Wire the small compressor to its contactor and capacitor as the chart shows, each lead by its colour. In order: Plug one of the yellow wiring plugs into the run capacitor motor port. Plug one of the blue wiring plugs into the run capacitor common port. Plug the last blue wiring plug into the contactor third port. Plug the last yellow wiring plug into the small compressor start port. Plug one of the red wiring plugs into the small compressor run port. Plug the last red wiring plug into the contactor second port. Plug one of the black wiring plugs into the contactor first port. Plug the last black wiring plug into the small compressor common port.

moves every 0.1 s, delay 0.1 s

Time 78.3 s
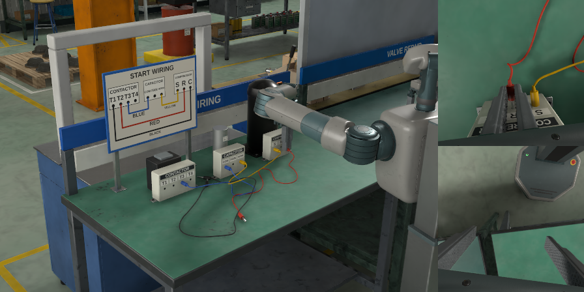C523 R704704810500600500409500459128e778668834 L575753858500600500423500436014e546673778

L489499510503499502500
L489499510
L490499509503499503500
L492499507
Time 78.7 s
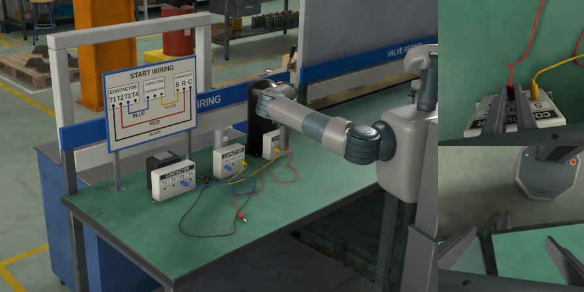C523 R704704809500600500409500460128e778668834 L573753860499600501423500436014e548674779

L493499505503500502500
hold
hold
L497499500501500500500
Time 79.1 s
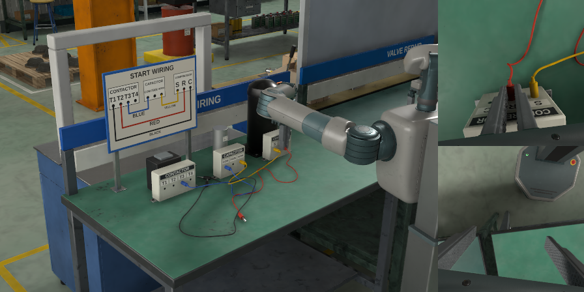C523 R704704809500600500409500459128e778669834 L572753861498600501423500436014e548674779

L500499497500500499500e501498502
L501499496
hold
hold
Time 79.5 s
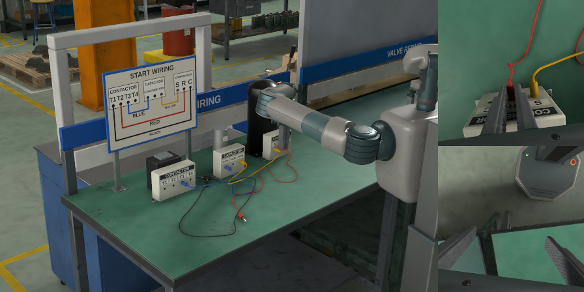C523 R704704810500600500409500459128e778668834 L572753861499600501423500436014e547673779

L501499497499500500500
hold
hold
hold
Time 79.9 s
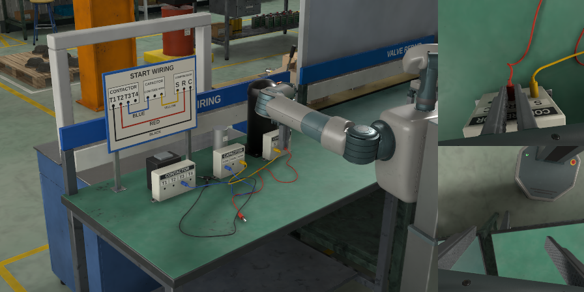C523 R704704810500600500409500460128e778668834 L572753861499600501423500436014e547673779

L500499498500500500500
hold
hold
hold
L500499498
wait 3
L500499498500500500513
